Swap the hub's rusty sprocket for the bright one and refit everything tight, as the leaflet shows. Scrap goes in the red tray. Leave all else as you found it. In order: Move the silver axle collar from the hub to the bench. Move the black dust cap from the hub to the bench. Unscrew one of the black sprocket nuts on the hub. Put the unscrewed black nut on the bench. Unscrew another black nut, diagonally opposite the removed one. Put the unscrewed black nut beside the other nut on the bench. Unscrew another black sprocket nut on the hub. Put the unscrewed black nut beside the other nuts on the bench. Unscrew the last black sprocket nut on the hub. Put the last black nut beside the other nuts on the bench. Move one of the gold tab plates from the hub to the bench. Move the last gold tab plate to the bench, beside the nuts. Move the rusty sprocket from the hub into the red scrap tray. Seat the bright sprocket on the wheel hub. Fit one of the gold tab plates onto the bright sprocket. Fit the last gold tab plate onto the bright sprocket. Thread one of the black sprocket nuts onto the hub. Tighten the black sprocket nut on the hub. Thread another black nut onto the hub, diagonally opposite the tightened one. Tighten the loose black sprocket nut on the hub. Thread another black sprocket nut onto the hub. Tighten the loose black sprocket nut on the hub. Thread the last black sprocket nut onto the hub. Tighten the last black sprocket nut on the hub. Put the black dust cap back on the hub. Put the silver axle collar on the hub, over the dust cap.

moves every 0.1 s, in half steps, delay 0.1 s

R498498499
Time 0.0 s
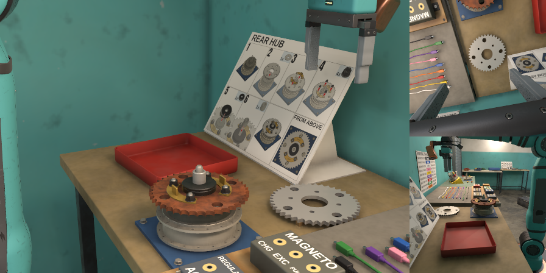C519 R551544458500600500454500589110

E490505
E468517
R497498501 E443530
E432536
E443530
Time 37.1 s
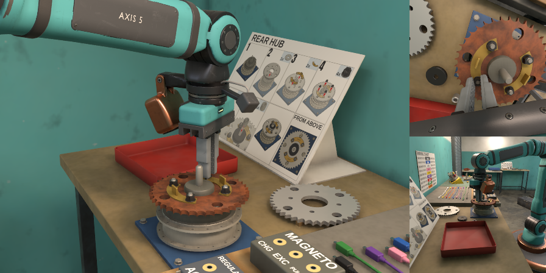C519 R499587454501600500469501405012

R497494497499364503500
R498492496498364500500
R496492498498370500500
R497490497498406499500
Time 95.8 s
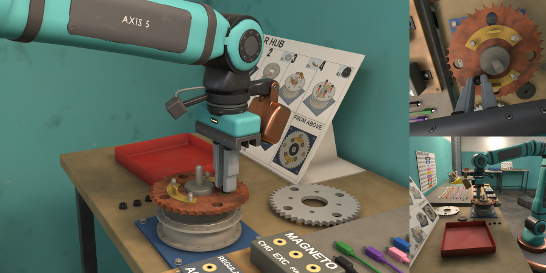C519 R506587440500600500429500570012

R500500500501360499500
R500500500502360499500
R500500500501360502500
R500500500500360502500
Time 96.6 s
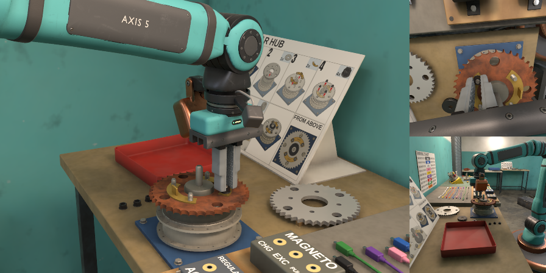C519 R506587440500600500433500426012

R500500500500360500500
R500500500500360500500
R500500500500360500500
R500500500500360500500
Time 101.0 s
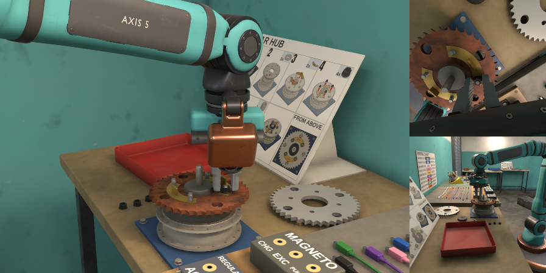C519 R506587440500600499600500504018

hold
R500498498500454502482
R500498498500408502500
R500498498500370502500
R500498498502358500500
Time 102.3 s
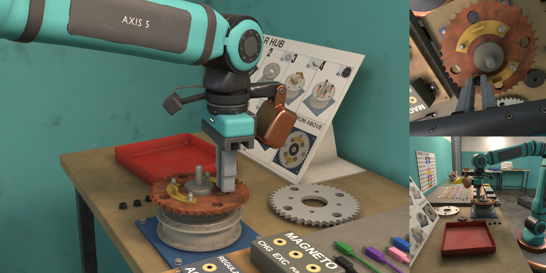C519 R506587440500600499450500587012

R500498500500354500500
R500498500500354500500
R500498500502354499500
R500498500503356501500
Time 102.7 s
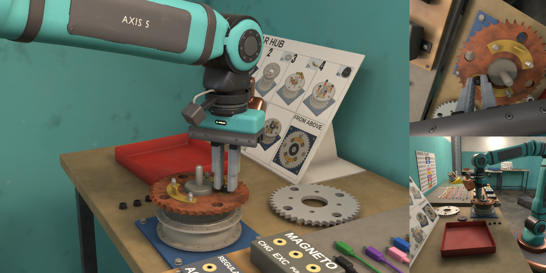C519 R506587440500600499402500521012

R500498500502356502500
R500498500500356500500
R500498500500354500500
R500498500500354500500
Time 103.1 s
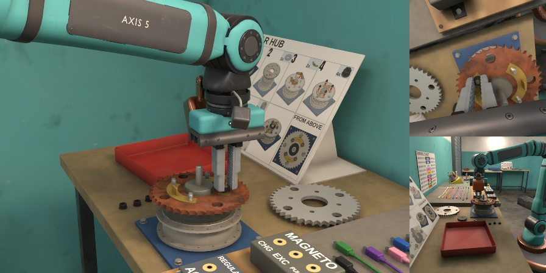C519 R506587440500600500418500442012

R500498500500354500500
R500498500500354500500
R500498500500354500500
R500498500500356500500
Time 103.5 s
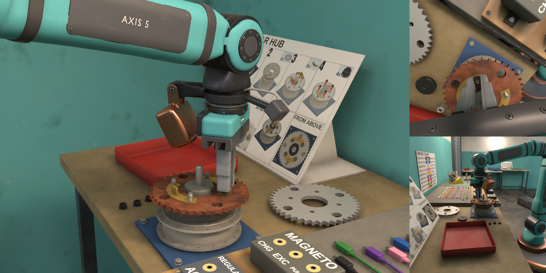C519 R506587440500600500488500401012

R500498500500358500500
R500498500500392500500
R498498499500436500500
hold
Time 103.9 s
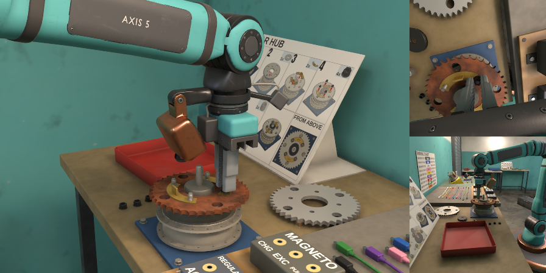C519 R506587440500600500551500414012

hold
hold
hold
R498498499500546500510
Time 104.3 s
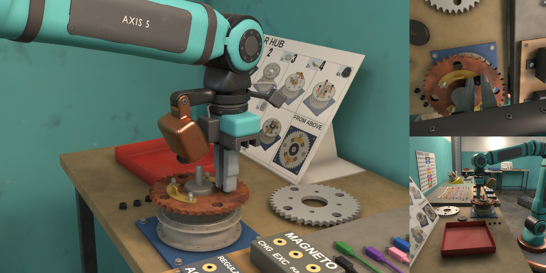C519 R506587440500600500554500416012

R498498499500592500506
R500498500500630500500
R501498498501642498500
R500498498500644498500
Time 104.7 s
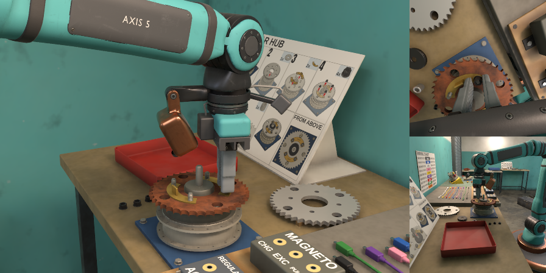C519 R506587440500600500497500400018

R498498498500644500500
R498496499502644500500
R499498498502644499500
R499498498502644499500
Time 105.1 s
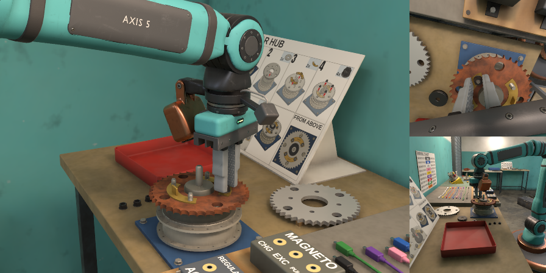C519 R506587440500600500431500428018

R498498499500644500500
R498498499500644500500
R499496498500644500500
R498498498500644500500
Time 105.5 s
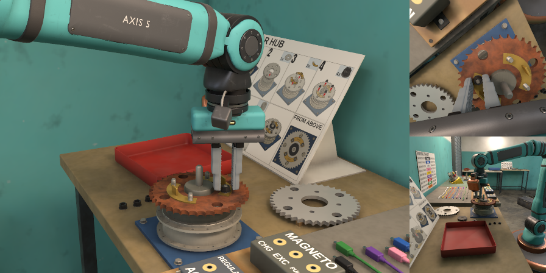C519 R506587440500600500401500512018

R498498498500644500500
R497498499499644498500
R499498498499644498500
R499498499499644499500
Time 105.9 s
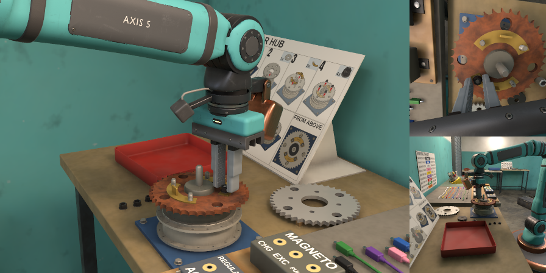C519 R506587440500600500442500582018

R498498499500644500500
R498498499501644498500
R498498498500644498500
R498496498500644500500
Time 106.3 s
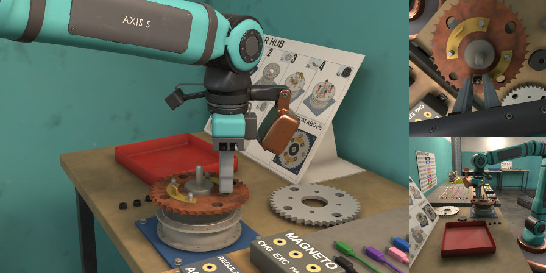C519 R506587440500600500511500599018

R500498498500644500500
R500498500500644500500
R499498498500644500500
R499498499500642500500
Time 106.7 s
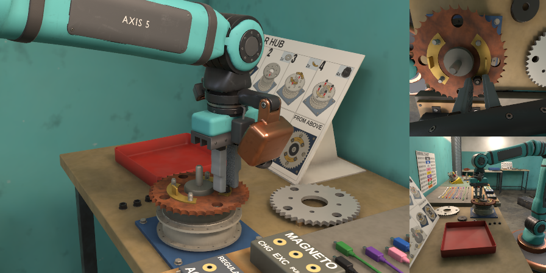C519 R506587440500600500587500550018

R498498499500608500500
R498498499500562500500
hold
hold
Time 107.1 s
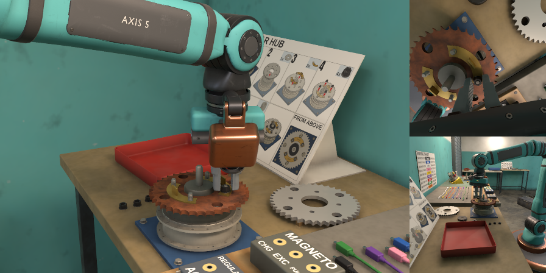C519 R506587440500600500600500505018

hold
hold
R500498498500454500482
R500498498500408500500
R500498498500370500500
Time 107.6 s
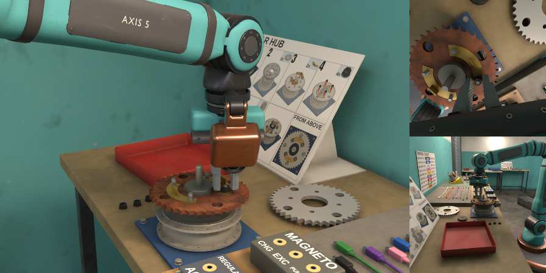C519 R506587440500600500597500524013

R500498498500358500500
R500498500500356500500
R498498499500356500500
R499498498502356499500
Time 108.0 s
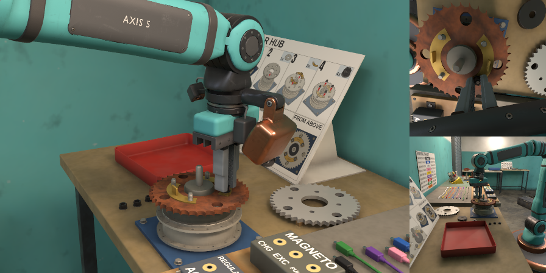C519 R506587440499600499548501587012

R499498498502356499500
R499498498502356499500
R500498500502356500500
R500498500502356500500
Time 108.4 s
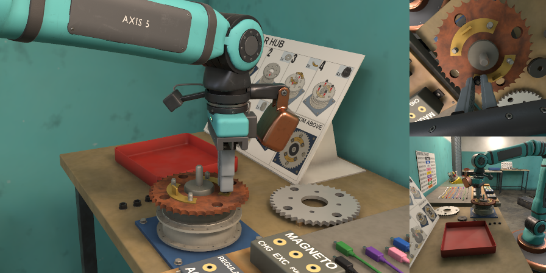C519 R506587440500600499468500595012

R500498500500356500500
R500498500500356500500
R500498500500356500500
R500498500501356502500
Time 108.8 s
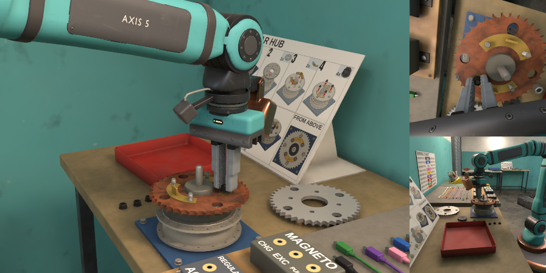C519 R506587440500600499409501540012

R500498500503356501500
R500498500502356502500
R500498500502356500500
R500498500500356500500
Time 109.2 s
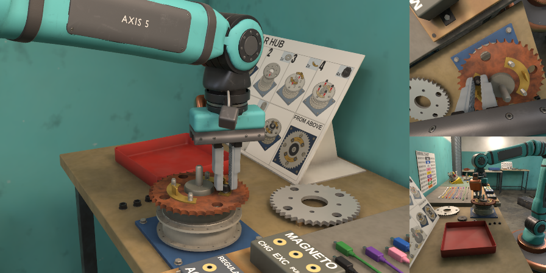C519 R506587440500600500405500470012

R500498500500356500500
R500498500500356500500
R500498500500356500500
R500498500500356500500
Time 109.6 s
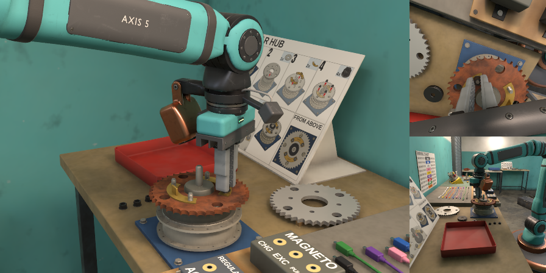C519 R506587440500600500468500405012

R500498500500356500500
R500498500500358500500
R498498500500392500500
R498498499500438500500
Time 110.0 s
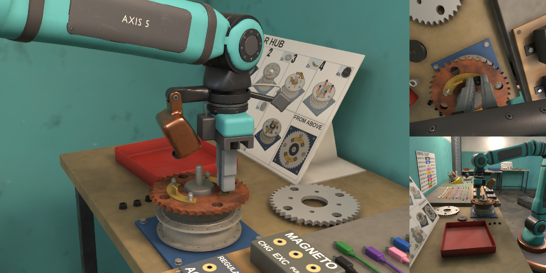C519 R506587440500600500545500411012

hold
hold
hold
hold
R498498499500542500510
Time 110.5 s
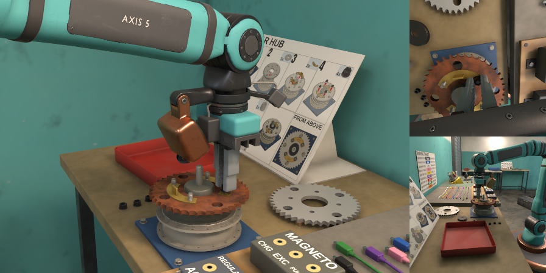C519 R506587440500600500554500416012

R498498499500586500506
R498498499500622500500
R501498498500634500500
R500498498500636498500
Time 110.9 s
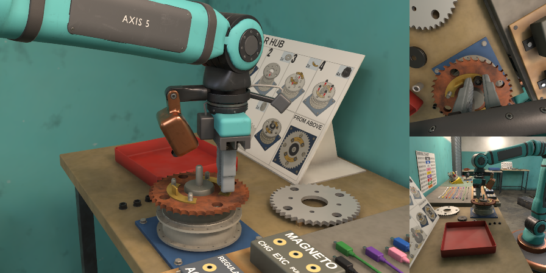C519 R506587440500600500510500400018

R500498498502636498500
R498498498502636500500
R497498499502636499500
R499498498500636500500
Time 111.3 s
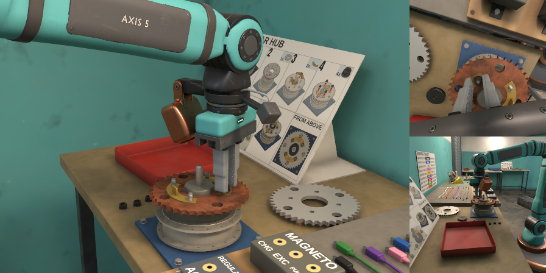C519 R506587440500600500429500429018

R499498499500636500500
R498498499500636500500
R499498497500636500500
R498498498500636498500
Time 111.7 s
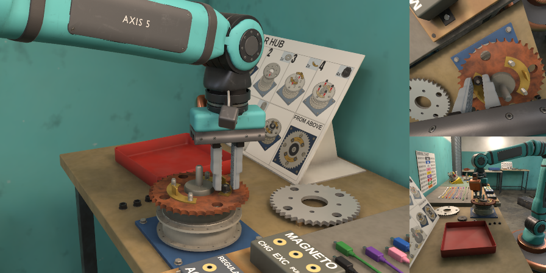C519 R506587440500600500400500500018

R498498498500636498500
R498498498500636498500
R499498498500630500500
R499498498500594500500
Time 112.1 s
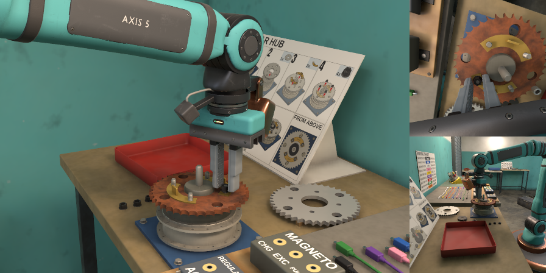C519 R506587440500600499429500570018

hold
hold
hold
hold
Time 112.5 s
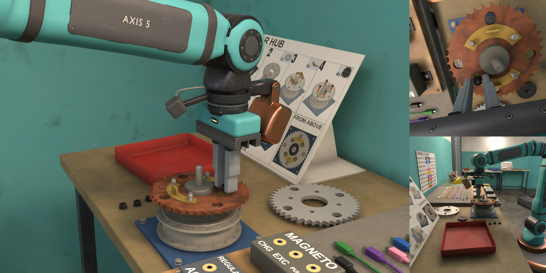C519 R506587440500600500446500584018

R498498499501456498482
R498498499500412500500
R498498499500378500500
R499498499500366500500
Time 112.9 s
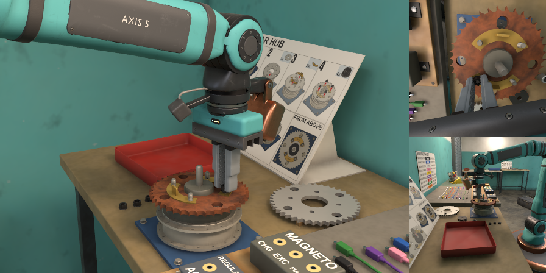C519 R506587440500600499419500558012

R499498498500364500500
R499498498501364502500
R500498498500364502500
R500498498500364502500
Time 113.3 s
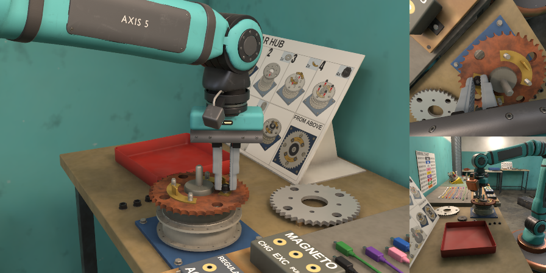C519 R506587440500600500401500484012

R500498498500364500500
R500498500500364500500
R500498500500364500500
R500496500500364500500
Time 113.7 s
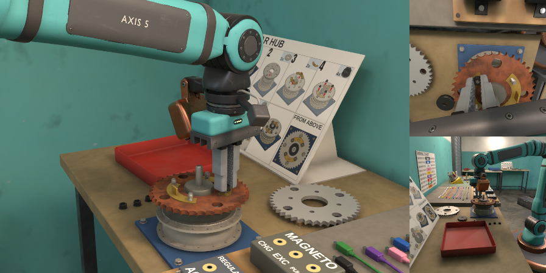C519 R506587440500600500441500419012

R500496500500364500500
R499494498500364500500
R500492498500364500500
R500492500500370500500
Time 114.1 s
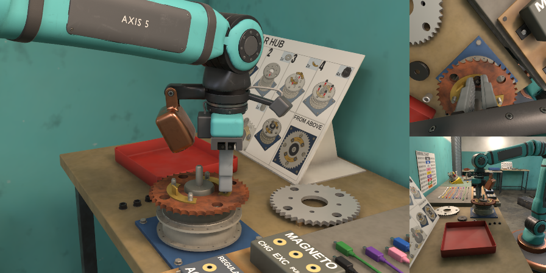C519 R506587440500600500516500401012

R500492500500408500500
R500492500500450500500
hold
hold
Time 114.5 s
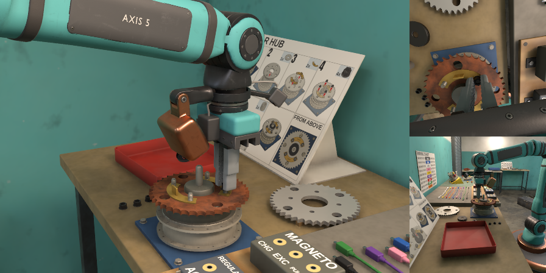C519 R506586440500600500554500416012

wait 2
R498488499
R498478499500504500500
R496460502501524498500
R490446508501552498500
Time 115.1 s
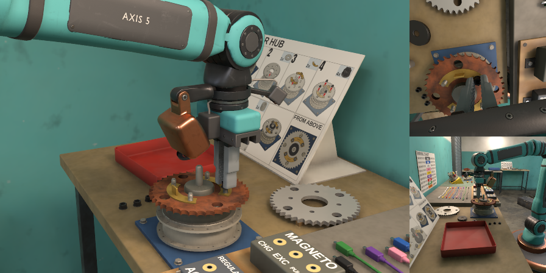C519 R506584440500600500553500415012

R475446527500582500500
R458454544500602500500
R443468563500614500500
R432482573502616500500
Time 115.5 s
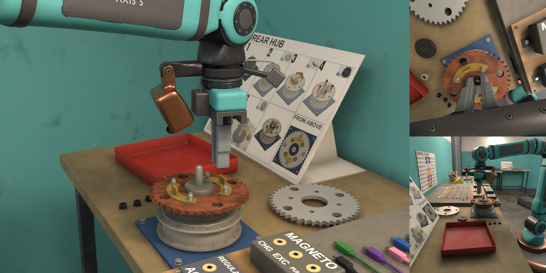C519 R502576445500600499509499400012

R425492581502616500500
R423496586502616500500
R422498588503616501500
R421500586503618501500
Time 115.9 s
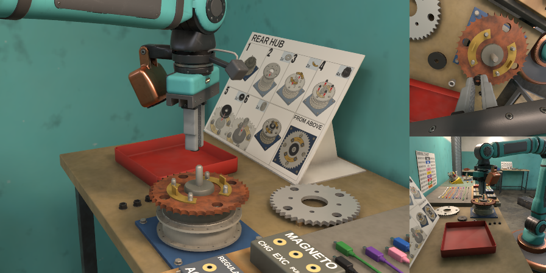C519 R492575457501600499452500412012

R424504585503618500500
R426508581501620501500
R431518575502622501500
R437530569502624501500
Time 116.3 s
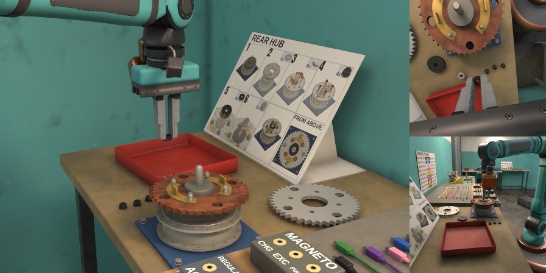C519 R478576473500600500405500470012

R446544560502628500500
R454558550502630500500
R465578537500632500500
R473592526500634500500
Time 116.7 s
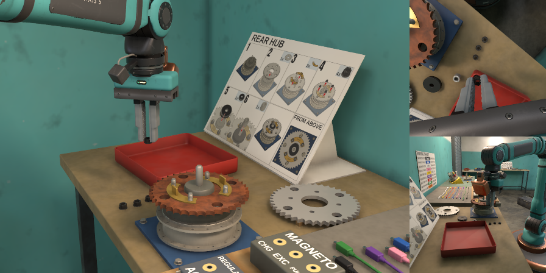C519 R470582482500600500406500533012

R483606514500614500500
R490614506502582499500
R494600501501544498500
R497574498501520498500
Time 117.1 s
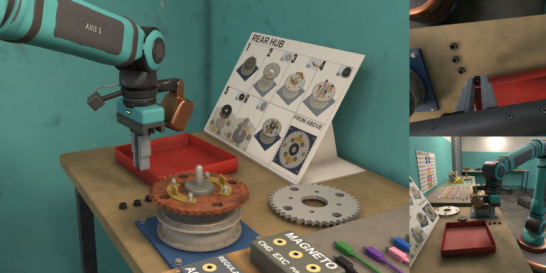C519 R466602486500600500449500586012

R499542497
R499518497500502500510
R501504498
hold
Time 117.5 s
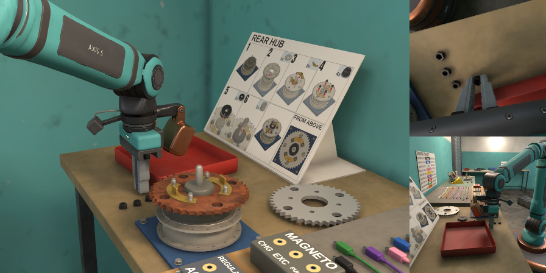C519 R466609486500600500454500589022

hold
hold
hold
R499480497
R499458497500498500500
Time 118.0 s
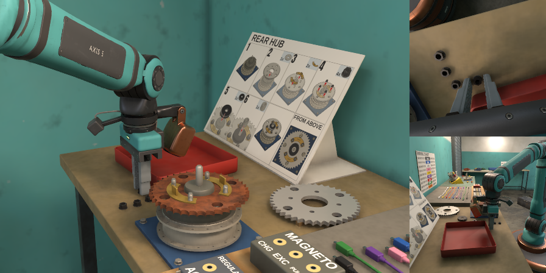C519 R466609486500600500454500589022

R500418496500486500500
R503386490500466500500
R512370470500434500500
R521372443502404501491
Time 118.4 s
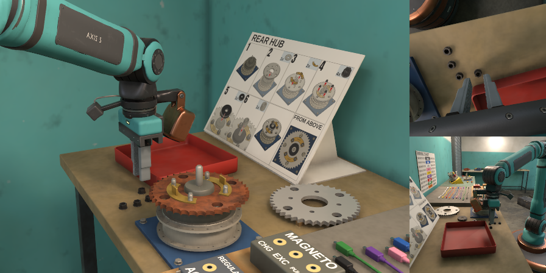C519 R466596485500600500445500583022

R535402406500388500500
R547436377500384500500
R556468358500388500500
R561486349500392500500
